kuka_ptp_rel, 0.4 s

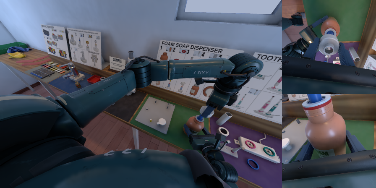R joints -14 15 -15 114 -148 24 -23, 459 -110 56, 85 46 -26, 48 -88 1, 75. L joints 86 -7 -79 68 -98 99 149, 453 -112 210, -1 -1 -100, 96 -26 0, 48. Torso joints 438. Base. Camera 103 37 548, 64 32 -69, 45 -89 0

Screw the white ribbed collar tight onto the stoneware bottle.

R: GRIP(65.6)
L: PTP_REL {A1 -1.60, A2 0.34, A3 -1.25, A4 -0.42, A5 -1.10, A6 -1.68, A7 -0.81}
L: GRIP(38.5)
